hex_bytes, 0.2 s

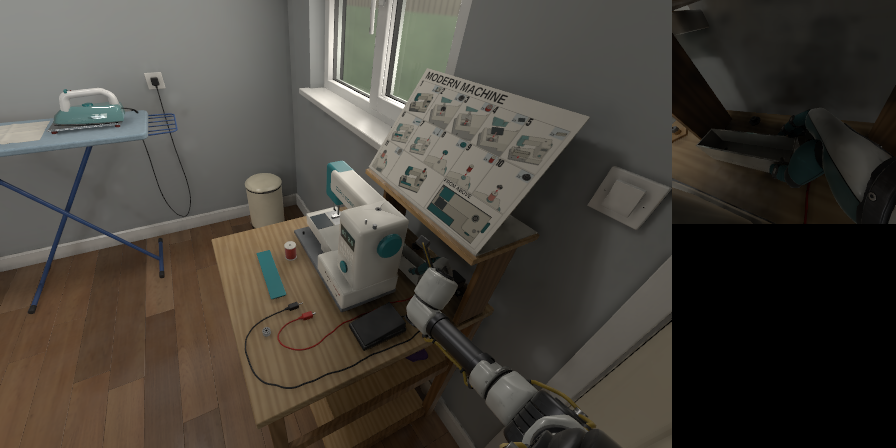R 271 632 627, -30 69 66, 90 -1 43, 38, tips 15 18 124, 23 72 125, 6 72 125, -10 43 56, -22 42 51. Base. Head -33 34. Camera 1415, 2 61 79, 100 -3 0

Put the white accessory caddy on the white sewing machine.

7B47AF7887B8877833C128118877827F37B07D37FF7AE7C6800800800800800800800800800800800
